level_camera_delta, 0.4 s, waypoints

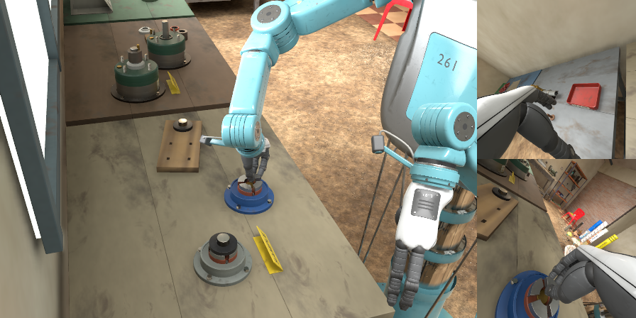R 61 698 930, 3 100 5, 44 -5 89, 11, tips 15 33 125, 22 59 126, 4 59 125. L 259 539 488, 0 100 0, 32 0 95, 96, tips 15 12 123, 21 -106 124, 4 -106 125. Base. Camera 760, 2 58 82, 100 -3 0

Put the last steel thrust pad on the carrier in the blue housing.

R500502500500500500489t501506499i500496499m500498499
